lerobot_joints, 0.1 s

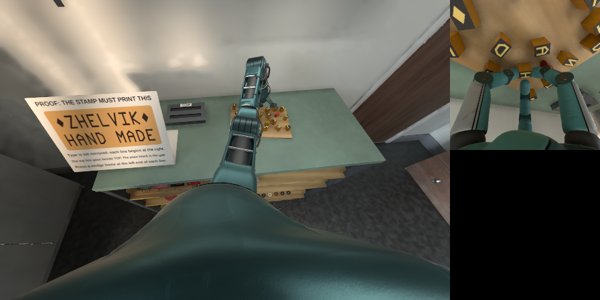R joints 18 61 49 -21 -94 -119, 647 -187 35, 5 26 -96, -14 96 25, 18, tips 0 -19 152, 17 10 152, -10 6 149. Torso joints 501. Base. Camera 97 -7 599, 50 -5 -86, -11 -99 0
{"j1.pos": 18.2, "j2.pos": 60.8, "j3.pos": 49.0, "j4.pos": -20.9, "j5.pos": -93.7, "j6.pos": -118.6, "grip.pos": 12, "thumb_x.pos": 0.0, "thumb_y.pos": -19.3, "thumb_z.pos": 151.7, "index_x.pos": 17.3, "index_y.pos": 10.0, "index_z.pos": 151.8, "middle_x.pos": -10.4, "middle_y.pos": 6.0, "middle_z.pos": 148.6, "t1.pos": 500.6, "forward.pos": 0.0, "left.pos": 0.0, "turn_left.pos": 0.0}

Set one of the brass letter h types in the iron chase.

{"j1.pos": 18.2, "j2.pos": 60.8, "j3.pos": 49.1, "j4.pos": -20.9, "j5.pos": -93.7, "j6.pos": -118.6, "grip.pos": 0, "thumb_x.pos": 0.0, "thumb_y.pos": -9.3, "thumb_z.pos": 147.6, "index_x.pos": 5.5, "index_y.pos": 3.2, "index_z.pos": 145.9, "middle_x.pos": -5.3, "middle_y.pos": 3.4, "middle_z.pos": 145.8, "t1.pos": 500.6, "forward.pos": 0.0, "left.pos": 0.0, "turn_left.pos": 0.0}
